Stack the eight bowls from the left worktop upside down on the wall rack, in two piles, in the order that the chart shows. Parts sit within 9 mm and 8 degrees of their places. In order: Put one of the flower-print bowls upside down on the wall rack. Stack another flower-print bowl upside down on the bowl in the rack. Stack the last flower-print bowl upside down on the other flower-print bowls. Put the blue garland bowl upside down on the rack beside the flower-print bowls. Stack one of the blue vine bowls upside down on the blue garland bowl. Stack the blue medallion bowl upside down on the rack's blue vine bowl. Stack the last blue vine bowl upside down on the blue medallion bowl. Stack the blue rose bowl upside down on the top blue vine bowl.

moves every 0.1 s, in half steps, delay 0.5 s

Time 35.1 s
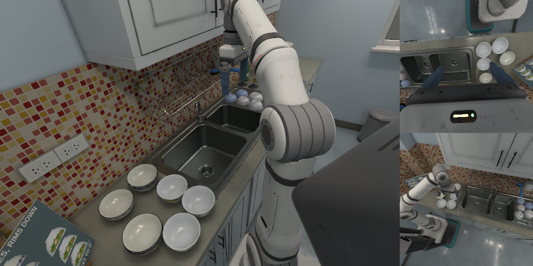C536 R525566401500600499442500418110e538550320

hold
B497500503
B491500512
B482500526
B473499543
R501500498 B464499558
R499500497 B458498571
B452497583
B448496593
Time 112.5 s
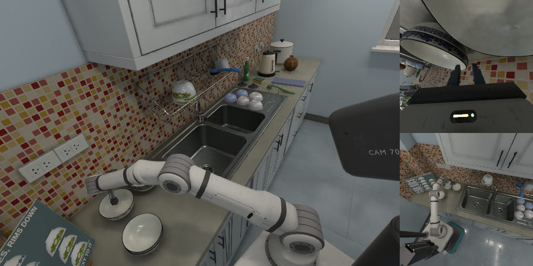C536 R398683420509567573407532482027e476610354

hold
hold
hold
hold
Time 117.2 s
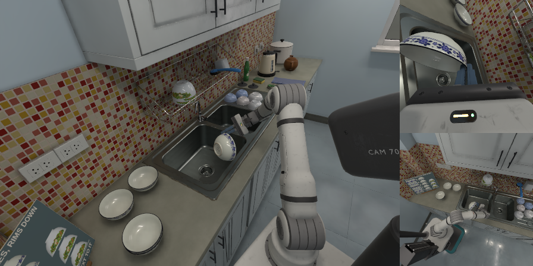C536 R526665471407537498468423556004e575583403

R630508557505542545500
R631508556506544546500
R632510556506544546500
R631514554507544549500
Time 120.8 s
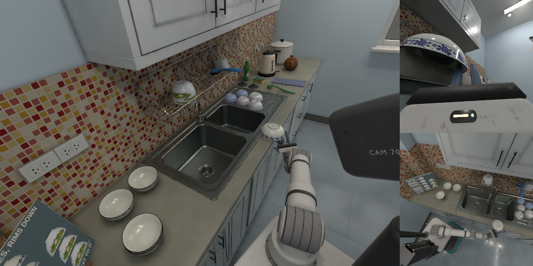C536 R623700512490427568599483497022e605671419

R520542478496498498500
R542532472482494497500
R560508471469488496500
R560476471457480495500
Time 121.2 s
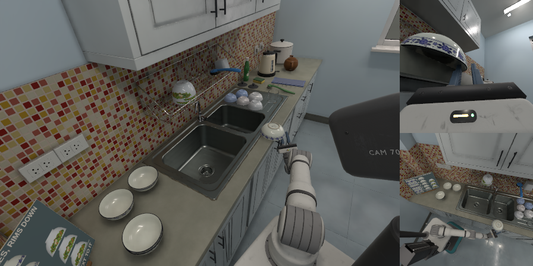C536 R623703511490427568599483497022e605673418

R541456474448472495540
R515442474443470495540
R494440473441470495540
R469436476441470495540
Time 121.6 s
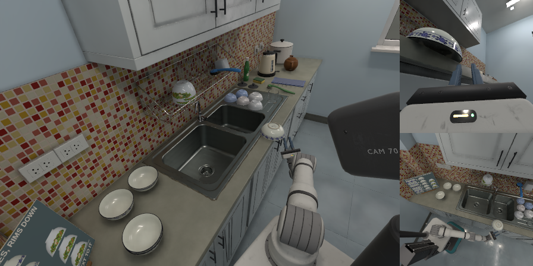C536 R632709506486436575598482503022e613671415

R453436478440474494540
R437434484439480491540
R430434490439484489534
R430436496443492486500
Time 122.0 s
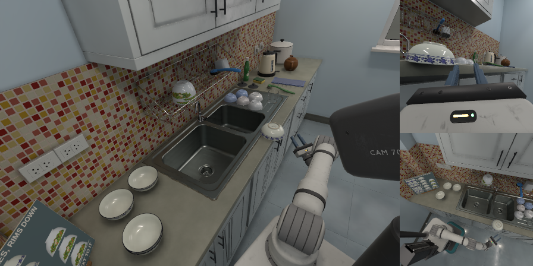C536 R636699500467470589594485530043e625637408

R438444504451500483500
R446456514463504484500
R455472524474506489500
R469490528485504494500
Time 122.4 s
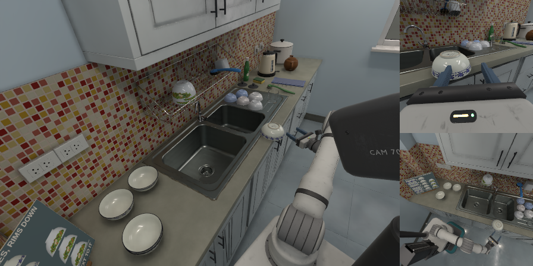C536 R624685496453511587588498548079e618604400

R479500524
R490504513
R496502505500500500500
hold
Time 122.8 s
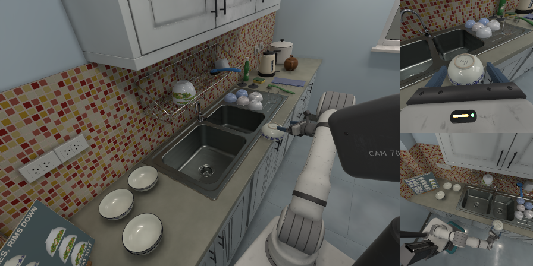C536 R613676499457540581589503546095e604586395

R500500500
R499502502
R495510513
R487520525
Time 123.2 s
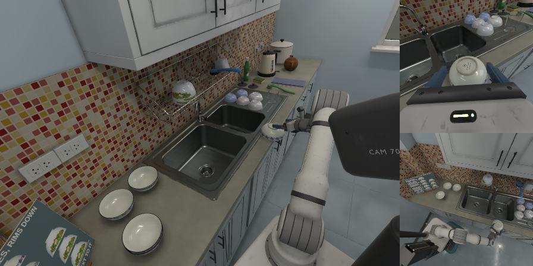C536 R610676502458543580589502545095e602586396

R483528534
R481530535
R484526532
R487522525
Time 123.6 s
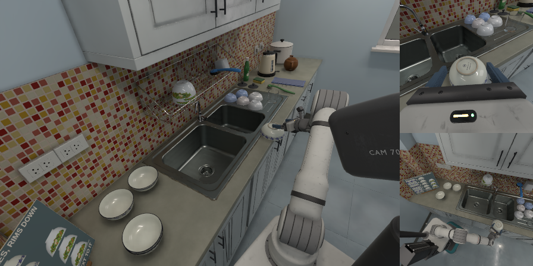C536 R609677503458543580589502545095e602587397

R493514517
R496506509
R497502503
hold
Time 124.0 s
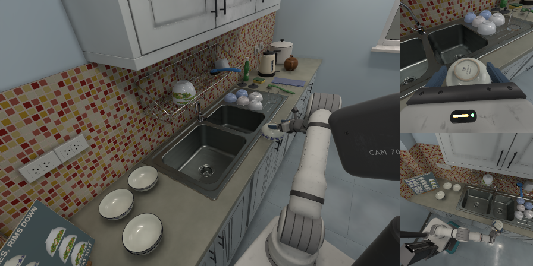C536 R606683510458543580589502545095e601593403

hold
R500500500500500500464
hold
hold
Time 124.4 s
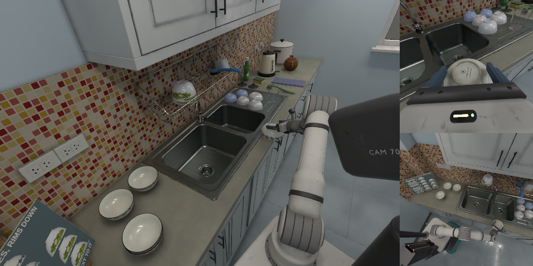C536 R604685512458543580589502545095e601595405

hold
hold
hold
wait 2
R500498500
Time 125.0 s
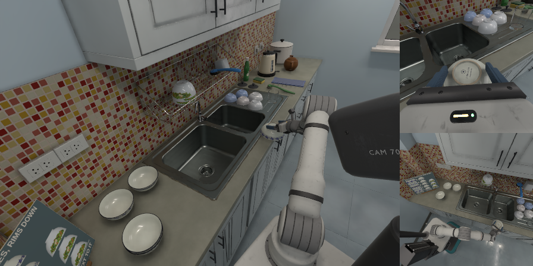C536 R604685512458543580589502545082e600595405

R500492500
R497484501
R493472501
R490466502
R488468502
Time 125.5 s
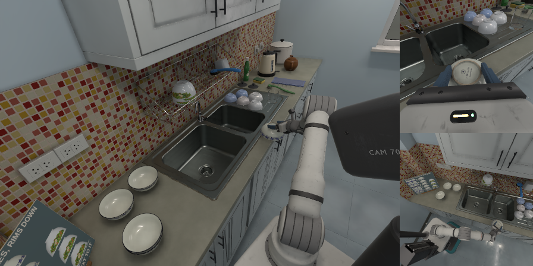C536 R604685512458543580589502545070e600595405

R491476501
R496486500
hold
R500498500
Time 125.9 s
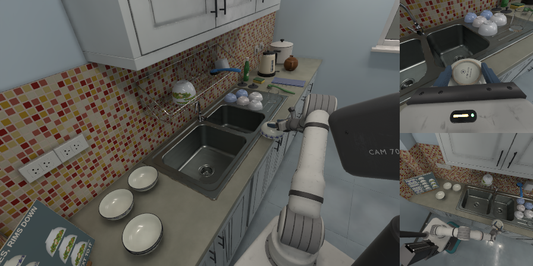C536 R603681513458543580589502545070e599592403

hold
R498494499
R492482499
R480464496500498500500
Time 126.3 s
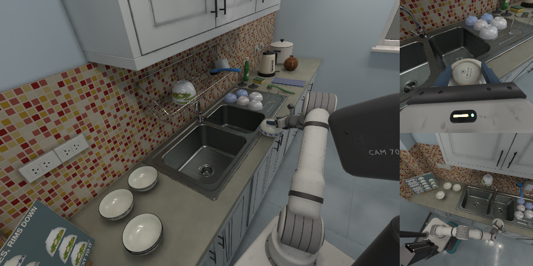C536 R602678513458543580589502545070e598590402

R460442492500496500500
R440424488500492500500
R416412482500488500500
R404406476499484502500
R394406472499482502500
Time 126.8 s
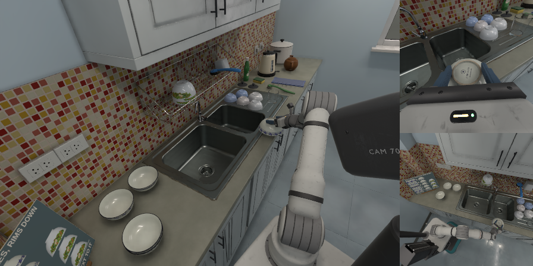C536 R600674513458543580589502546070e596588401

R393408472498482499500
R393410470499482497500
R393410470501484498500
R393410470501486498500
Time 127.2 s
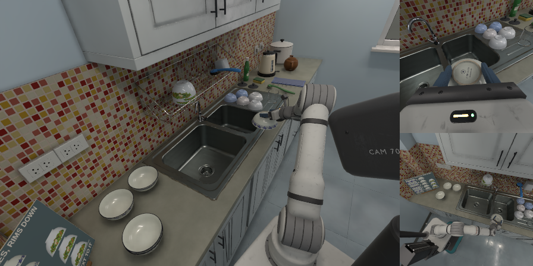C536 R584657509452544576585503552070e587577393

R393410470501486498500
R392412467501486498500
R392416467500486500500
R388420467502486501500
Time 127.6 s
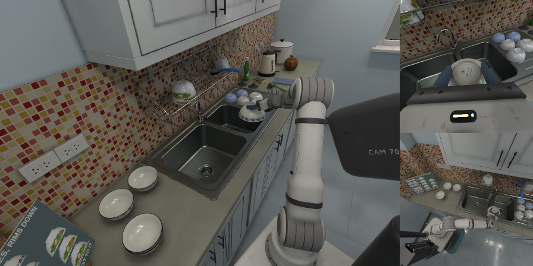C536 R561638503443545569578502563070e577566383

R383426468503486499500
R380434466501484498500
R376440465500482500500
R373452466500482500500
